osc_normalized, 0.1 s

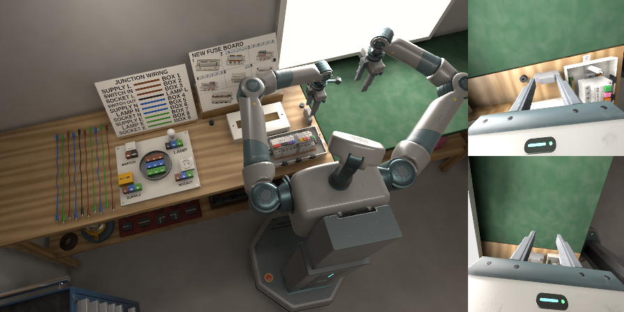R 565 -332 238, 0 0 -100, -100 -7 0, 56. L 576 -127 92, 0 0 -100, -100 -1 0, 56. Base. Camera -301 381 1408, 46 -6 -88, -18 -98 -3

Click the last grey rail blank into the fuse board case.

[0.000, 0.000, 0.000, 0.000, 0.000, 0.000, 0.12, -0.007, -0.001, -0.049, -0.009, -0.015, 0.013, 0.13, 0.000, 0.000, 0.000]
